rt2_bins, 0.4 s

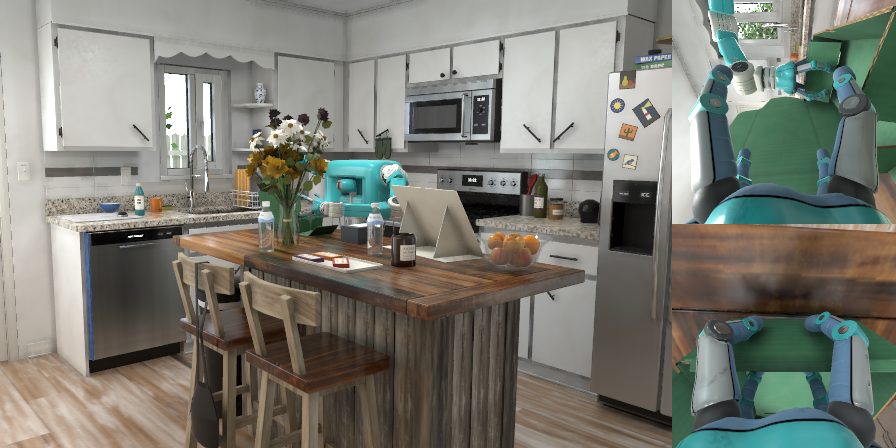R 471 -121 969, 0 -1 -100, -71 71 -1, 63, tips 0 -38 123, 38 0 123, 0 38 124, -38 0 123. L 465 92 1070, -1 -100 2, -70 -1 -71, 126, tips 0 71 124, 72 0 123, 0 -73 123, -73 0 123. Base. Camera 2311 2411 1340, -65 -75 -12, -75 66 0

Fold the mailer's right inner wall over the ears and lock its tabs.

0 128 128 128 128 128 128 130 128 128 128 128 128 128 128 128 127 128 128 128 128 131 131 128 128 128 0 128 128 128 128 128 128 128 128 128 128 128 128 128 128 128
